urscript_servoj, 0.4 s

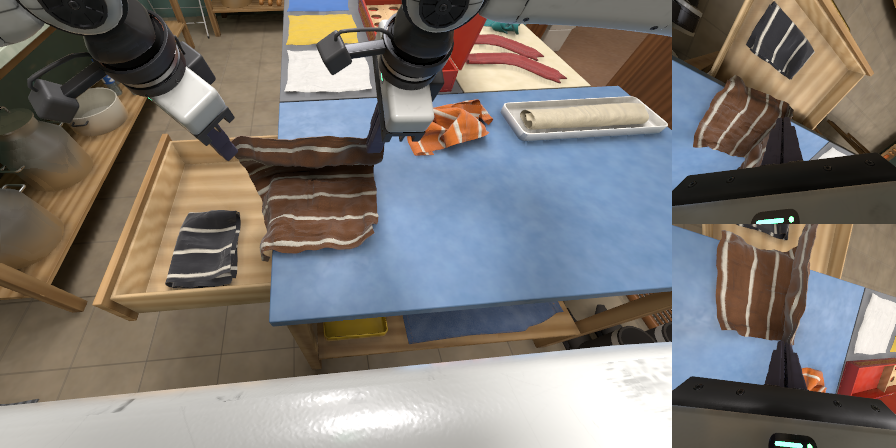R joints 104 34 -94 109 82 -82 -14, 503 -102 943, 37 5 -93, 93 -1 37, 2. L joints 98 41 -85 113 80 -87 -154, 498 138 953, 37 -7 -93, 67 71 22, 1. Torso joints 293. Base. Head -5 56. Camera 141 -6 1249, 56 -5 -83, -9 -100 0
servoj([1.8185, 0.5942, -1.6461, 1.9048, 1.4340, -1.4232, -0.2360]) # right
rq_move(251) # right
servoj([1.7051, 0.7237, -1.4781, 1.9668, 1.3982, -1.5144, -2.6872]) # left
rq_move(253) # left
set_torso([0.293])
set_base([0.000, 0.000, 0.0000])
set_head([-0.0874, 0.9767])

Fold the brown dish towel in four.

servoj([1.8044, 0.6263, -1.6631, 2.0464, 1.3792, -1.4147, -0.1183]) # right
rq_move(255) # right
servoj([1.6775, 0.7779, -1.4920, 2.1233, 1.3480, -1.5034, -2.6291]) # left
rq_move(255) # left
set_base([0.000, 0.000, -0.0003])
